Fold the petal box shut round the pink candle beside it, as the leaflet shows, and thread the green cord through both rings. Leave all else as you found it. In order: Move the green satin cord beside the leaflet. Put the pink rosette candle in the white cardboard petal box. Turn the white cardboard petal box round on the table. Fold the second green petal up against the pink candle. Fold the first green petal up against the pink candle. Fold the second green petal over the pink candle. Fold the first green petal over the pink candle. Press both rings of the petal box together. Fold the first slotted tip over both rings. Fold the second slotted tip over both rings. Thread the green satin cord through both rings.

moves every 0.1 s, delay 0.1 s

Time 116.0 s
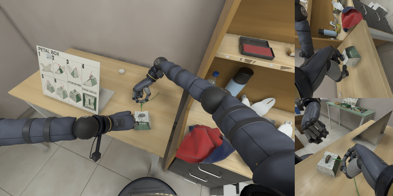C553 R492636346503587450400500494000t518540607i519551608m507545564r490543557l479542552e559583310 L477632317496582557400500494007t518468607i518437608m506456574r490460566l479461560e379572274 E497552

R502504487
R501503487
R501503487e512503498
R500503487
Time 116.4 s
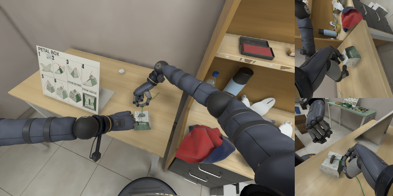C553 R493637340503587450400500494000t518540607i519551608m507545564r490543557l479542552e565586308 L476632317496582557400500494007t518468607i518437608m506456574r490460566l479461560e378572274 E497552

R501503487
R500503486
R500503487
R500502492
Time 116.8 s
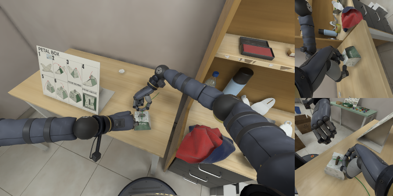C553 R493639335503587450400500494000t518540607i519551608m507545564r490543557l479542552e569588307 L476632317496582557400500494007t518468607i518437608m506456574r490460566l479461560e378572274 E497552

hold
hold
hold
hold
hold
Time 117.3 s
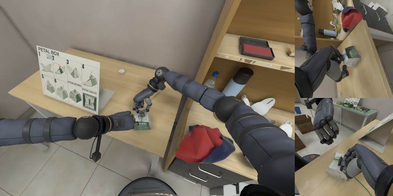C553 R493639334503587450400500494000t518540607i519551608m507545564r490543557l479542552e570588306 L476632317496582557400500494007t518468607i518437608m506456574r490460566l479461560e378572274 E497552

L515502505t500498499i500502499
L530505511t501496498i501504498m500500497r500500497l500500498
L537507515t500499499i500502499m500500499r500500499l500500499
L534508515t500497499i500503499m500500499r500500498l500500498
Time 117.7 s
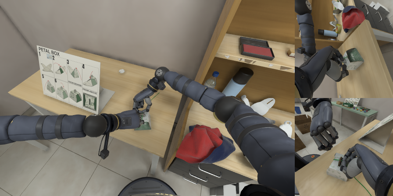C553 R493639334503587450400500494000t518540607i519551608m507545564r490543557l479542552e570588306 L486634321496582557400500494003t518466605i518440607m506456572r490460565l478461559e387577282 E497552

L524511514t500501501i500499501m500500502r500500502l500500501
L512514513e515506510
L504514511t500502501
L500511509
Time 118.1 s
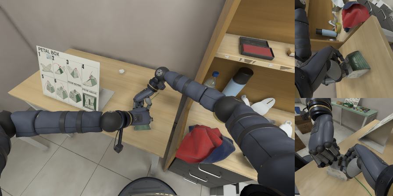C553 R493639334503587450400500494000t518540607i519551608m507545564r490543557l479542552e570588306 L493639327496582557400500494004t518467606i518439608m506457574r490460566l478461559e394580287 E497552

L500507504
hold
hold
Lt500496500i500504500
Lt500495500i500505500
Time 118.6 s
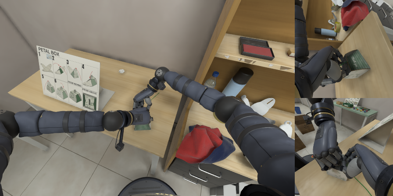C553 R493639334503587450400500494000t518540607i519551608m507545564r490543557l479542552e570588306 L493641328496582557400500494004t518467607i518439608m506457574r490460566l478461560e395581287 E497552

hold
Li501505500
L500500500i501505500
Lt500499500i501505500
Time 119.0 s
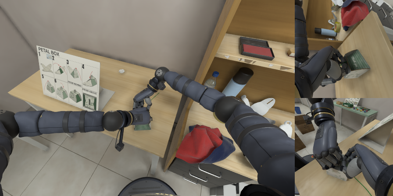C553 R493639334503587450400500494000t518540607i519551608m507545564r490543557l479542552e570588306 L493641328496582557400500494000t518462607i519445608m506457574r490460566l478461560e395581287 E497552

Lt499498500i500505500
Lt499496500i500505499
Lt500495499i501505498
Lt500495499
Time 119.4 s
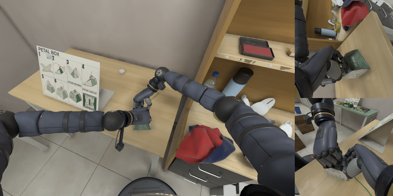C553 R493639334503587450400500494000t518540607i519551608m507545564r490543557l479542552e570588306 L493641328496582557400500494000t518460607i519448609m506456574r490460566l478461560e395581287 E497552

Lt500498498i500502498
Lt500497497i500504497m500500498r500500498l501500499
Lm500500497r500500497l501500497
Lm500500497
Lm500500497r500500497
Lm500500497l500499498
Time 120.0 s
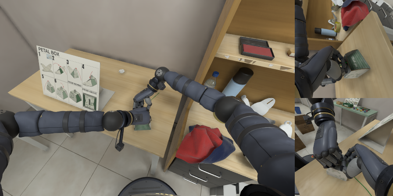C553 R493639334503587450400500494000t518540607i519551608m507545564r490543557l479542552e570588306 L493641328496582557400500494000t518461607i519449608m506456570r490460563l479461557e395581287 E497552

Lr500499498
Lm500500498
Lr500499498l500500499
hold
Lt500496498m500500499
Ri501496497
Rt500502498i500499498m499500502r500499501l500499501
Rt500496499i499506499m499499505r500498504l500499503 Lm500500499r499499499l500499499
Rt500492500i499510500m499499508r500498507l500498504 Li501504498
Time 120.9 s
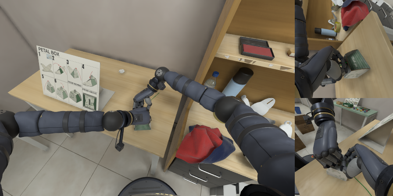C553 R493639334503587450400500494000t518540606i519553607m506545566r490542559l479541553e570588306 L493641328496582557400500494000t518461607i519449608m507456567r490459560l478460554e395581287 E497552

Rt500491502i499510500m500499504r500499504l501498506
Rt500495501m500500502l500499505 Lt500495498m500500499r500500499
Rt500498500m500500502r500500502 Ll501500499
hold
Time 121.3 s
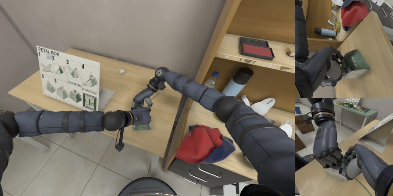C553 R493639334503587450400500494006t518532607i518563607m506544572r490541564l478539559e570588306 L493641328496582557400500494000t517461607i520449608m507456566r490458559l478459553e395581287 E497552

hold
Rm500500502r500500502 Li501505497m500499499r500499499
R500499500i500499500
R500494502 Ll500500499
R500488505500501500500 L500500499m500500499
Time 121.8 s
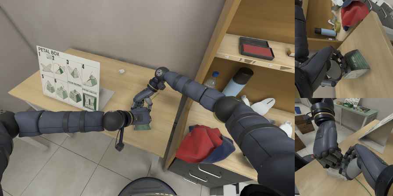C553 R493639334503587450400500494006t517532606i518563607m506543574r490541566l478539560e570588306 L493641328496582557400500494000t517460607i520449608m507455565r490458558l479459553e395581287 E497552

R500482508501507499500 L501498492r500500499
R500478508502514498500 L502497484i500504497
R502477507502518498500 L504499479499500500500t501497498i500504498m500500501r500500501l500500501
R504478506502518498500 L505502476497500500500
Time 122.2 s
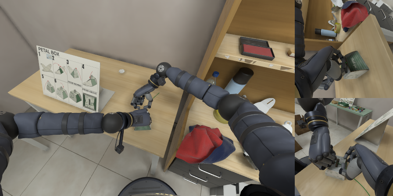C553 R493631337498588452400502507006t517532606i518562607m506543574r490541566l478539560e576585306 L494641324496582557400500494000t517460607i520449608m507455564r490458557l478459552e394583285 E497552

R506481505503518498500 L507506474495500500500t501496498m500501502
R508482504503518497500 L508509473493500500500
R509483503502518498500e527489495 L508512475492500499500
R510484503502518498500 L509513476491500499500i500504497
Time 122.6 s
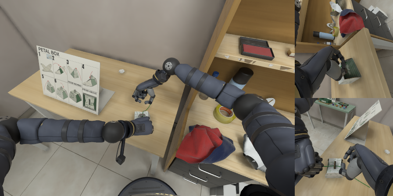C553 R495623339489590457406504533006t517532606i518562607m506543574r490541566l478539560e587581304 L497644313497586550400500494000t517461607i520449608m507456566r490458559l478459553e396587284 E497552

R511485502502518498500 L509516480489500499500e509505504
R511485502503518498500 L509518484488500500500m500499499
R511485502503518498500 L507519488489500500500
R511485501502518498500 L506519491490500499500r500500499
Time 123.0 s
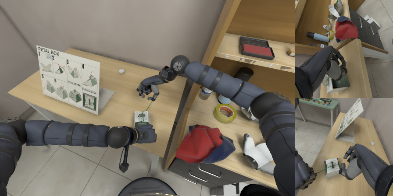C553 R499616341481592465418505557006t517532606i518562607m506543574r490541566l478539560e597577301 L500651304497593536400500494000t517461607i519449608m507456566r490458559l478459553e400589285 E497552

R511486501502518498500 L504517494492500499500t501495498
R510487501502517498500 L503514496494500499500l501500499
R506491501501511499500 L501508499m500500499
L500503500499500500500i501505497
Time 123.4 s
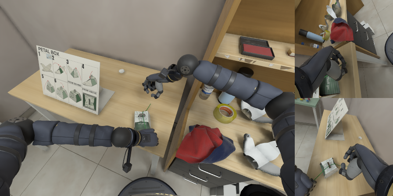C553 R503611341476593473435505576006t517532606i518562607m506543574r490541566l478539560e602574299 L502658302499596526400500494000t517460607i519449608m507455565r490458558l478459553e401591286 E497552

hold
Lr500500499
Lt501495497
Lt501498498i500501498m500500502r500500501l500500501
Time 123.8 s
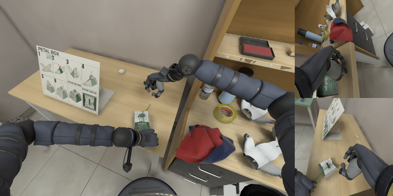C553 R504610342475593473436505577006t517532606i518562607m506543574r490541566l478539560e602574299 L502658302498597526400500494000t517460607i519449608m507455565r490458557l479459552e402590286 E497552

Lt501504499i499494499m500502504r500500504l501502503
Lt501508500i499489500m500501508r500503505l500501504
Lt501508500i499489500r500502507
Ll500500502
Lm499500502l500500502
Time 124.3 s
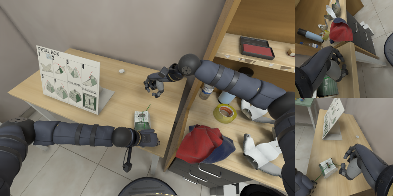C553 R504610342475593473436505577006t517532606i518562607m506543574r490541566l478539560e602574299 L502658302498597526400500494005t518468606i518438608m507457572r490460564l478460556e402590286 E497552

Lm499500502
Ll500500502
Lm500500501
L500499500i500501500
L500494500l500500501
L499487500
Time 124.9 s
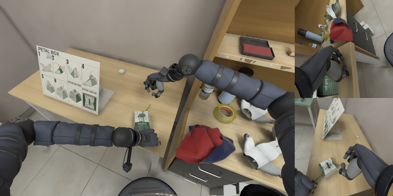C553 R504610342475593473436505577006t517532606i518562607m506543574r490541566l478539560e602574299 L502657302498597526400500494007t518469606i518437608m506457574r490460566l478460559e401590286 E497552

L495477498
L490470497
L480469498
L470473501501500500500
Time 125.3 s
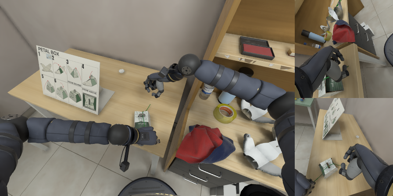C553 R504610341475593473436505577006t517532606i518562607m506543574r490541566l478539560e602574299 L499647301499597526400500494007t518469606i518437608m506457574r490460566l478460559e396584286 E497552

L460481504502500500500
L454488506502500501500e463468478
L452491507502500501500
L452492508502500500500
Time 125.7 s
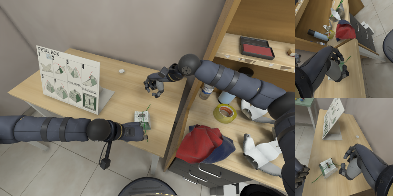C553 R504611342475593473436505577006t517532606i518562607m506543574r490541566l478539560e603574299 L482640303498596529400500494007t518469606i518437608m506457574r490460566l478460559e380571277 E497552

L452493508502500500500
L451493508503500500500
L451492508503500501500
L454493508502500501500
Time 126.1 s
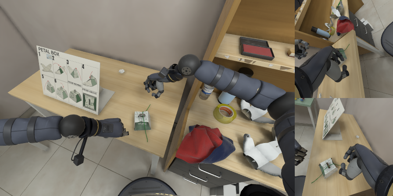C553 R504611341475593473436505577006t517532606i518562607m506543574r490541566l478539560e602574299 L461637306498594533400500494007t518469606i518437608m506457574r490460566l478460559e368559261 E497552

L472496505501500500500
R501500500 L490499502
hold
hold
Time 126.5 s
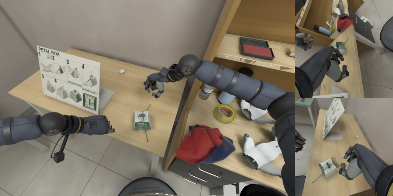C553 R504611342475593473436505577006t517532606i518562607m506543574r490541566l478539560e603574299 L451635308498594534400501494007t518469606i518437608m506457574r490460566l478460559e366555256 E497552

hold
hold
hold
hold
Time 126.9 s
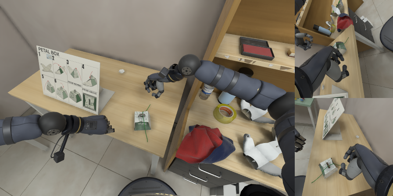C553 R504611342475593473436505577006t517532606i518562607m506543574r490541566l478539560e603574299 L451635308498594534400500494007t518469606i518437608m506457574r490460566l478460559e366555256 E497552

hold
hold
hold
hold
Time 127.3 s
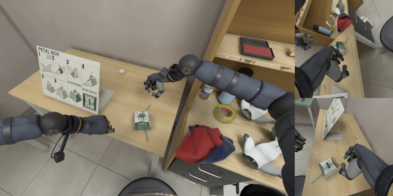C553 R504611341475593473436505577006t517532606i518562607m506543574r490541566l478539560e603574299 L451635308498594534400500494007t518469606i518437608m506457574r490460566l478460559e366555256 E497552

hold
hold
hold
hold
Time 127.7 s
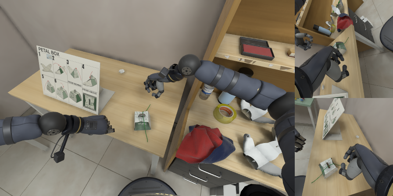C553 R504611341475593473436505577006t517532606i518562607m506543574r490541566l478539560e603574299 L451635308498594534400500494007t518469606i518437608m506457574r490460566l478460559e366555256 E497552

done
